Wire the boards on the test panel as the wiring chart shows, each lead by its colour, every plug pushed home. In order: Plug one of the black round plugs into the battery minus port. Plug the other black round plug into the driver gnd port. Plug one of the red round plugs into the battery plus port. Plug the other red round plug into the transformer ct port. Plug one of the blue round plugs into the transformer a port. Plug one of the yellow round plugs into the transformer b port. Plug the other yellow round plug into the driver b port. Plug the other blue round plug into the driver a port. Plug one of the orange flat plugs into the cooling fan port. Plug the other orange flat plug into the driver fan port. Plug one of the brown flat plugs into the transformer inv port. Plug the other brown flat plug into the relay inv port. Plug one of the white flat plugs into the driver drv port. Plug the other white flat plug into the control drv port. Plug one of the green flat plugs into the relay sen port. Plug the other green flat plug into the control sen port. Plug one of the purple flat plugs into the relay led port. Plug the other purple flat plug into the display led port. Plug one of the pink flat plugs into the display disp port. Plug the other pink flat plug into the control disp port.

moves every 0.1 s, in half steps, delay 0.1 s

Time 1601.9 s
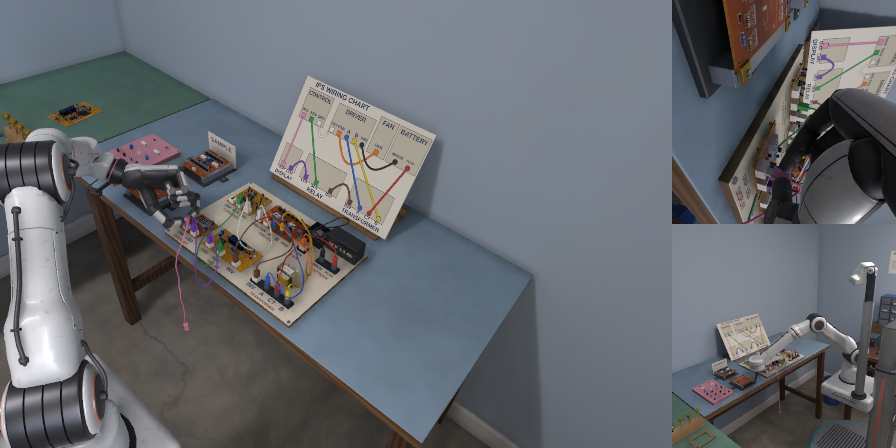C542 R428715478565552445564501577000t525552654i526580657m509564589r485561579l469560572e395625401

R499502498494502489500t500505498i501494497
R499504498493502488500
R497504500493504488500t501507497i501493496
R499506498494502489500t502509496i502491495
R499506498497500493500t502510496i502490495
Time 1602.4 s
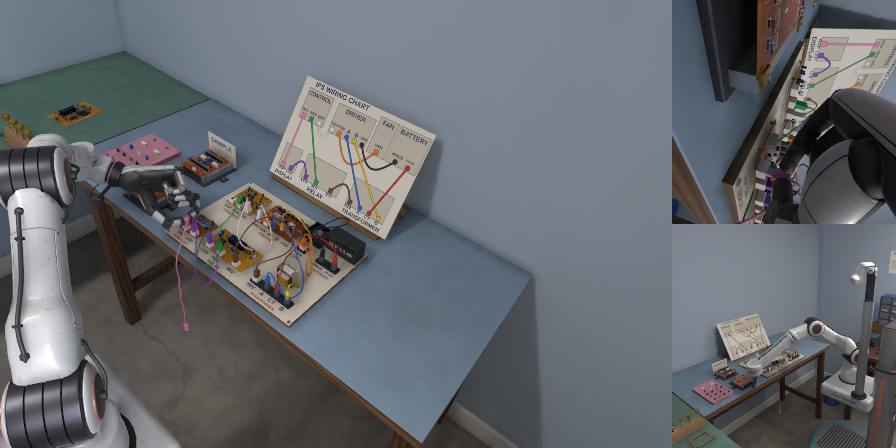C542 R428715479568544441566499575000t525551654i526580656m509564589r485561579l469560572e393631405

Rt502511496i502489494
Rt502512495i502487493
hold
hold
R502504496499504498500t503515493i503485491
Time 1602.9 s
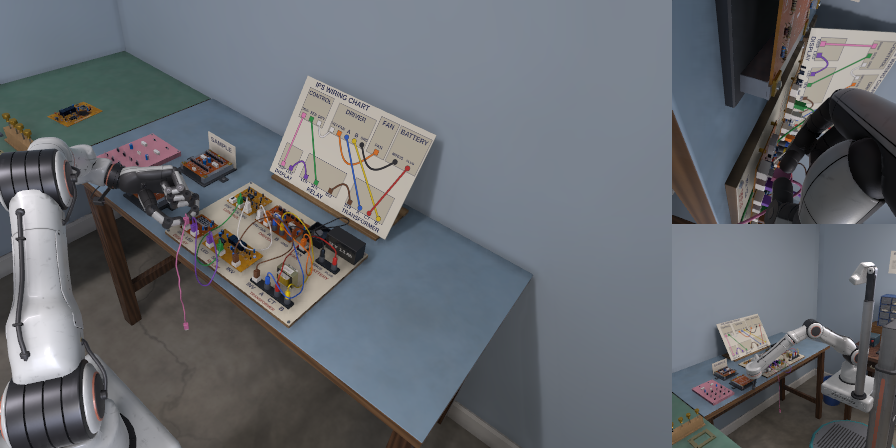C542 R427715479570541441566498575000t524552654i526580656m509564589r485561579l469560572e392633406

R503504495499508498500i503484491
R505506496500510500500t503516493
R503506497500510500500
R502508496
R503508495497498500500
